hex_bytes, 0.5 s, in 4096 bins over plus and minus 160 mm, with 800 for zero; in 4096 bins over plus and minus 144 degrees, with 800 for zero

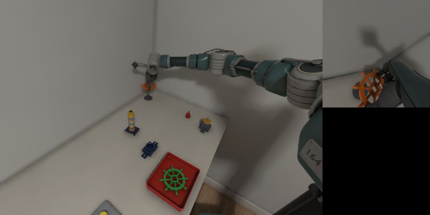R -50 458 846, 0 100 0, -17 0 99, 55, tips 15 -1 125, 15 94 127, 6 45 63, -11 42 56, -22 42 51. Base. Camera 567, 4 60 80, 100 -7 0

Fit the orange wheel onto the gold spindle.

8037F97F77FF8008009498008008008008008008008008008008008008008008006DDB0E800
